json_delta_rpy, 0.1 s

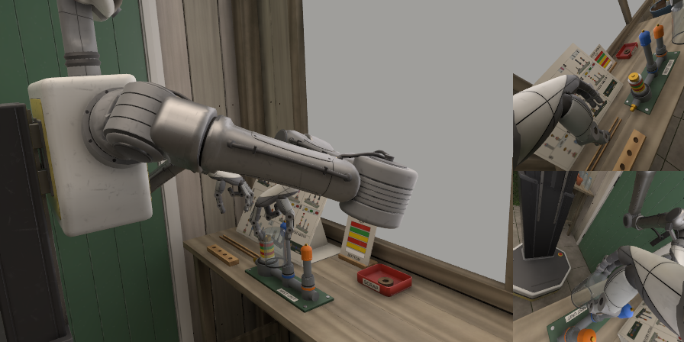R 440 -49 197, 0 0 -100, -62 78 0, 51, tips 13 16 134, 26 82 135, 7 83 135, -11 47 60. L 499 265 182, 4 -2 -100, -87 50 -5, 59, tips 12 -13 134, 26 -88 135, 7 -88 136, -11 -44 71. Base. Camera -111 -901 585, 50 84 -21, 85 -53 -7

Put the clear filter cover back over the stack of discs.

{"right": {"position": {"x": 1.8, "y": 19.9, "z": 9.2}, "rotation": {"roll": 0.0, "pitch": -0.1, "yaw": 7.0}, "grip": 0.35}}
